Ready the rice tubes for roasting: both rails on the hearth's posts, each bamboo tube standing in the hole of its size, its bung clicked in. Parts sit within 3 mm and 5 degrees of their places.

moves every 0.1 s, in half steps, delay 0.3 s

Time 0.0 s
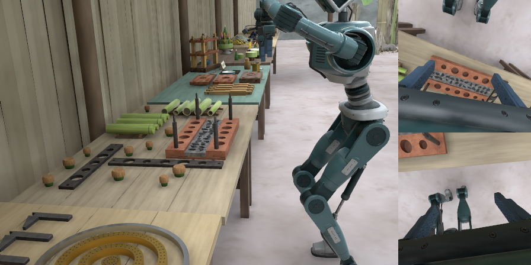C517 R576568770499600500505500600110e615526834 L574557711499600501494500400110e580514637

hold
R500504500 L500504500
R500516500e500516500 L500516500e500516500
R500532500e500534500 L500532500e500534500
R500548500e500546500 L500548500e500546500
R500556500e499550502 L500556500e498550499
R500552500e499548502 L500552500e498548499
R500546500e500544500 L498546499e500544500
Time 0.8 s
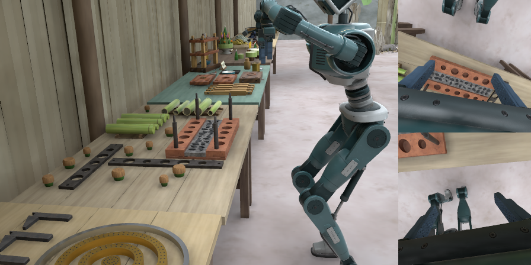C517 R576572770499600500505500600110e615529834 L574560711499600500494500400110e580518637

R500542500e500542500 L500542500e500544500
R500540500e500542500 L500540500e500542500
R500540500e500542500 L500540500e500542500
R500540500e500542500 L500540500e500540500
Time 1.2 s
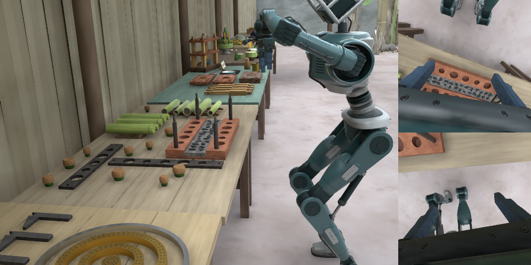C517 R576583770499600500505500600110e615539834 L574571711499600501494500400110e580528636

R500538500e500538500 L500538500e502538501
R500526500e501532498 L500526500e504532502
hold
hold
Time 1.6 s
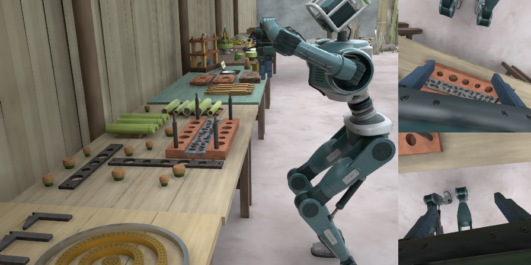C517 R576591770499600500505500600110e615548834 L574580711499600501494500400110e579536636

hold
hold
hold
L491508481499498502500
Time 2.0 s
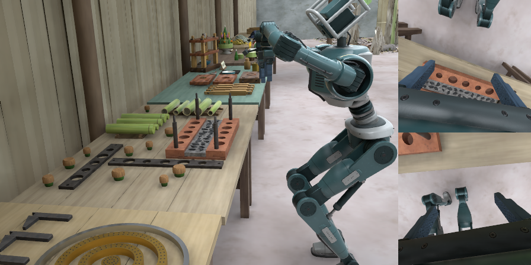C517 R576594770499600500505500600110e615552834 L574583711499600501494501400110e580540637

L482516458500496504500
L473528434502492505500
L467534420501490507500
L463538410498488508500
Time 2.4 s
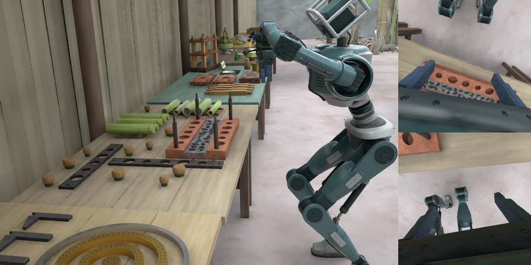C517 R576595770499600500505500600110e615552834 L574583711499600500494500400110e580541636

L463540405498488508500e533534416
L464542403499486511500e541532418
L464540403499486511500e546532422
L465540402499486511500
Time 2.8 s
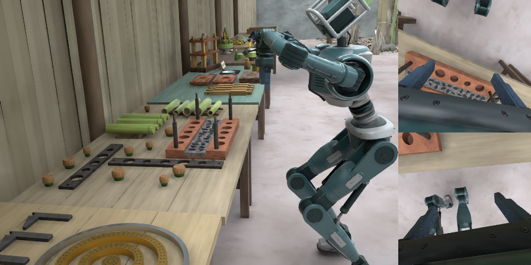C517 R576595770499600500505500600110e615552834 L567590694494600500501501400110e584547621

L465540402498486510500
L466540402497484512500
L466538402497484512500
L467538401497484512500
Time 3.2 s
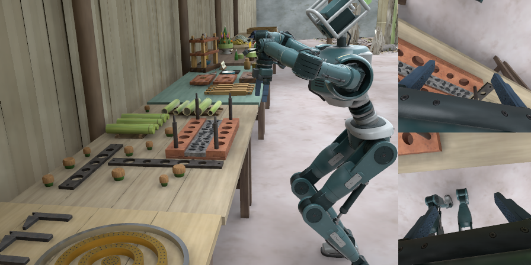C517 R576595770499600500505500600110e615552834 L560598674487599499511501401110e593554604

L467538401497486512500
L468538399497486512500
L470536400498484510500e555520468
L470538400498484510500
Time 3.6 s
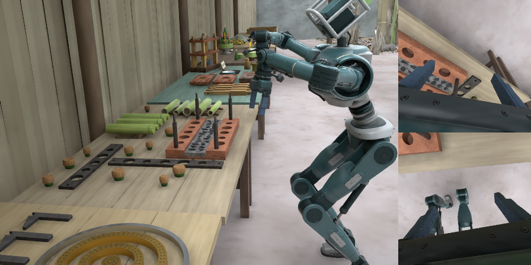C517 R576595770499600500505500600110e615552834 L553606653479598496522500402110e604562592

L470536400497486512500
L472540399496486509500
L472538400496486509500
L471538407496488509500
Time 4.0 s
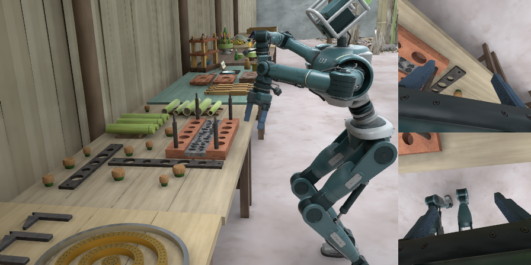C517 R576595770499600500505500600110e615552834 L546614632472596491532501405110e616568585

L473536417497490507500
L480530435497492505500
L485522453
L492512474
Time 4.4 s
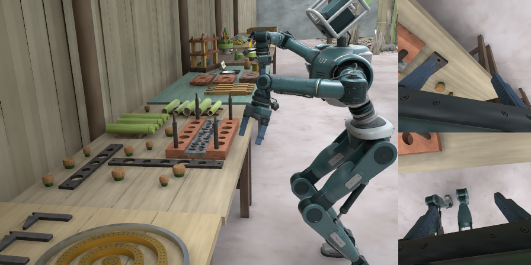C517 R576595770499600500505500600110e615552834 L541622611467593486541500409110e624572582

hold
hold
L499498502
hold
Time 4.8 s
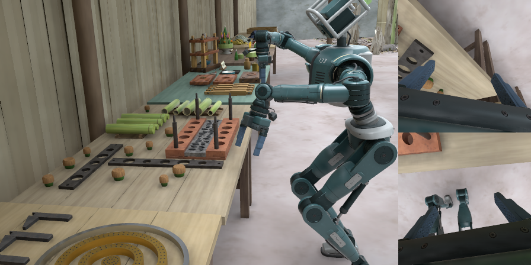C517 R576595770499600500505500600110e615552834 L537627601466593483544500410110e626573581

hold
L499498502
hold
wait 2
B500501499
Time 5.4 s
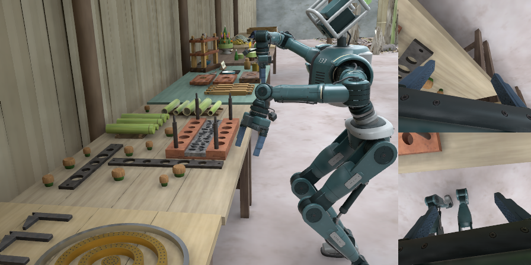C517 R576595770499600500505500600110e615552834 L537627601466593483544500410110e626573581

B502503496
B504507492
B506512487
B507516482
B509519477
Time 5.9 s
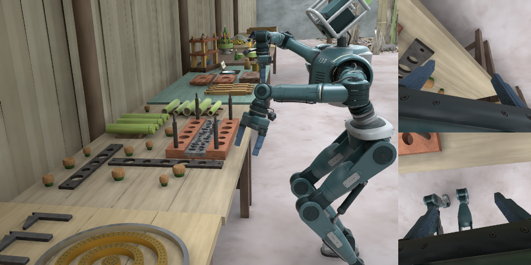C517 R576595770499600500506500600110e615552834 L536627601466592484543500410110e625573581

B511522474
B513525470
B515528467
B516531463
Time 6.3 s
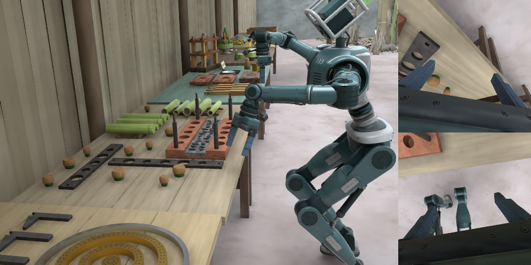C517 R576595768499600500512500599110e618552830 L526627601465592486538500408110e615573577

B517534461
B518536458
B519537456
B520538455
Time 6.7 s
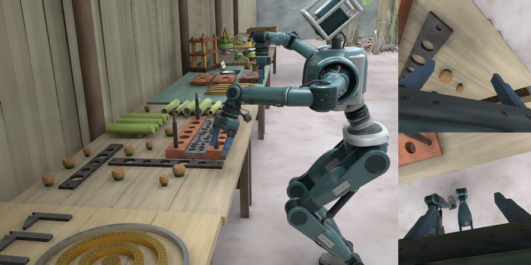C517 R575595765499600500521500598110e622552823 L509627604464593489529500404110e596573571

B521539454
B521539453
B521539453
B520539454
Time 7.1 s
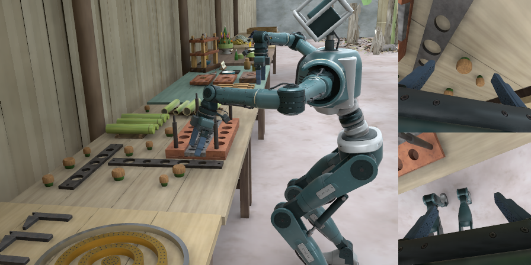C517 R573595761499600500534500594110e628552812 L487627609463593494516500401110e570573566

B520539454
B519538456
L499500502 B519536457
B518534460
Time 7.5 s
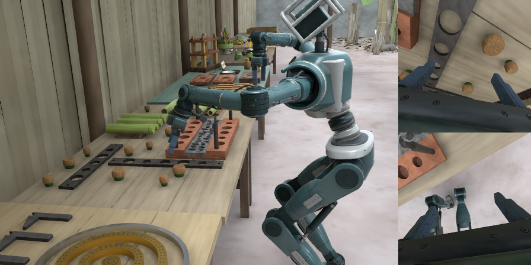C517 R570595757499600500546500589110e631552800 L465627619462593499503500400110e541573564

B517532462
B515529465
B513526469
B511523473
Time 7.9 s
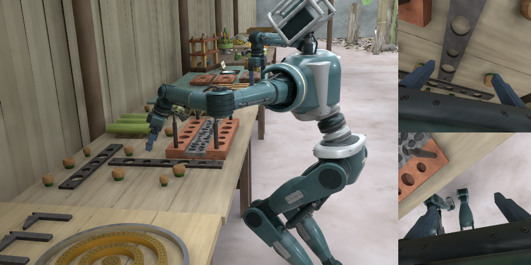C517 R568595754499600500556500583110e634552789 L448627628462593503492500400110e514573566

B510520476
B508517480
B507513485
B504509490
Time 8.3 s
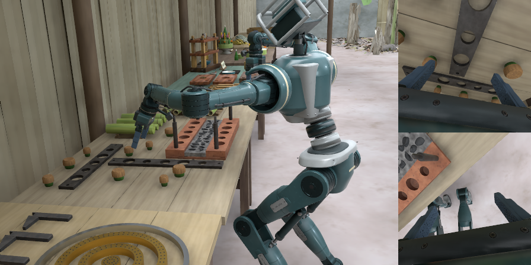C517 R565595752499600500564500577110e634552781 L433627638463593507482500402110e495573570

B502505494
hold
hold
hold
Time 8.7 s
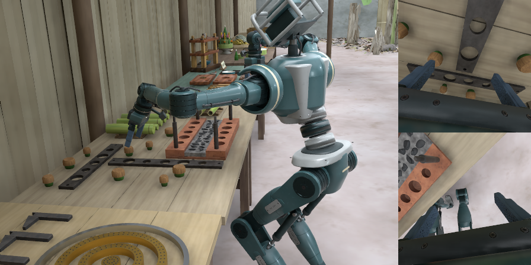C517 R564595751499600500567500574110e634552776 L428627643463593508478500402110e485573572

hold
L479506503500500500460
L456510508500500500460
L432518512500500500460
L418524515500500500460
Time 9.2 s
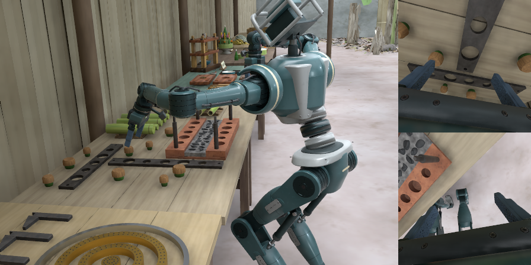C517 R564595751499600501567500574110e634552776 L428627643463593509478500402110e484573573

L405530515499500502464
L401532518
L404534517
L414536515
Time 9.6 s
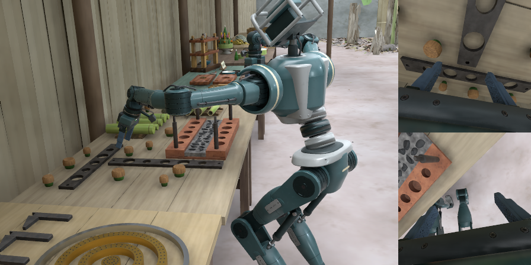C517 R564595751499600501567500574110e634552776 L415630645463593508478500402080e480573580

L430532512
L448526511
L472514507
hold
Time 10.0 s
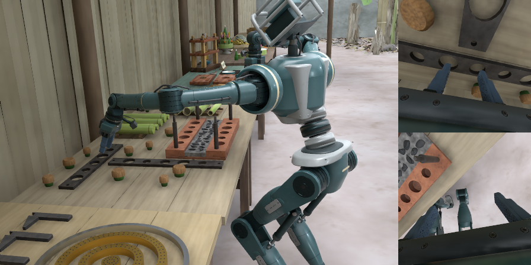C517 R564595751499600501567500574110e634552776 L396638648463593508478499402053e473576596

L500500500500498500500
hold
L500500500
hold
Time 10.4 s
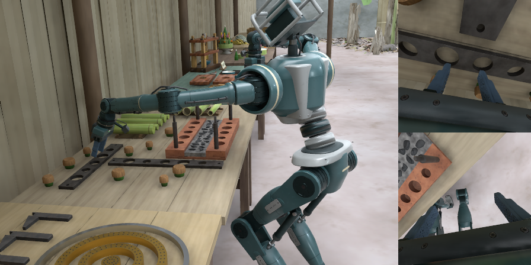C517 R564595751499600501567500574110e634552776 L389641650463593508478499402053e471578604

hold
hold
L499500497
hold
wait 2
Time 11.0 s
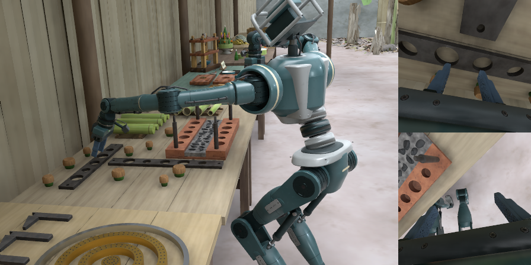C517 R564595751499600500567500574110e634552776 L389641650463593507479499402053e471578604

L502518501
L501534503
L501540503
L499532502
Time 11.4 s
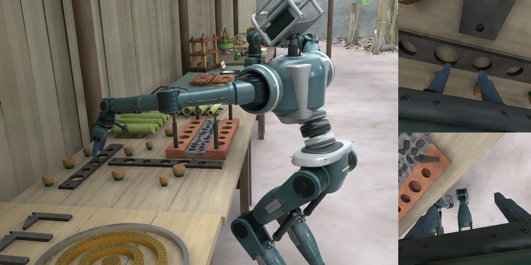C517 R564595751499600501567500574110e634552776 L389641649463593507479499402053e471578604

L500520500
hold
hold
hold
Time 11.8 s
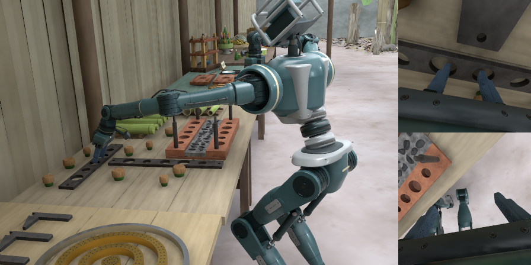C517 R564595751499600501567500574110e634552776 L389648649463593507479499402053e471581606

L500500500499500502460
L500500500499500502460
L500500500500500500460
L500500500500500500461
hold
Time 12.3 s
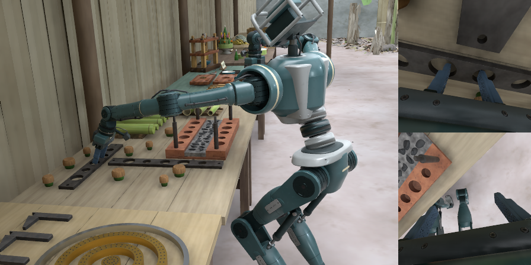C517 R564595751499600501567500574110e634552776 L389649650463592507479499402048e471581606

L500500500500500500500
L500490500
L502470501
L507442503
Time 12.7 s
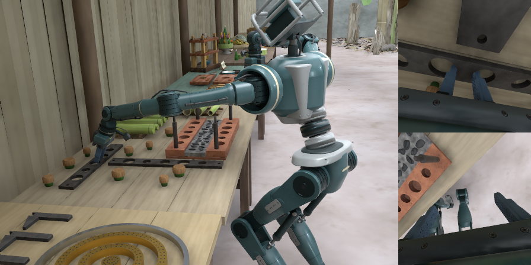C517 R564595751499600501567500574110e634552776 L389649649462592507479499402029e471581606

L515418509
Re500500500 L534408518e505456471
L554412532e506458469
L572420540e508464468
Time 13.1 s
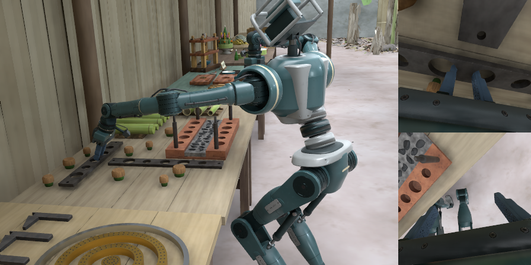C517 R564595751499600500567500574110e634552776 L389644650463593507479499402029e471579604

L580430542
L583436544
L587442545
L591446547
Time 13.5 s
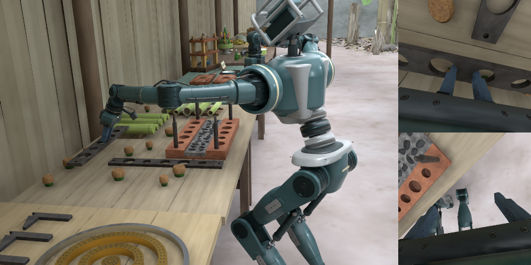C517 R564595751499600501567500574110e634552776 L399627656462592507479499402029e473571598

L593450546
L596452545
L596456545
L598458546e498476519
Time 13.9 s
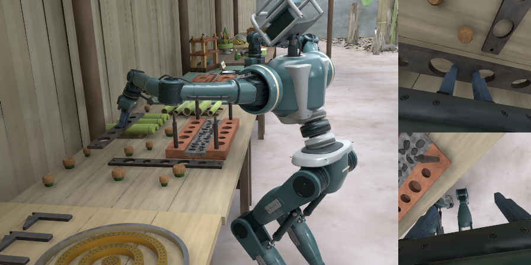C517 R564595751499600500567500574110e634552776 L417615665462592507479499402029e474567595

L600462547e497474525
L600464547e496476531
L600468545e497476540
L602470546e496476547
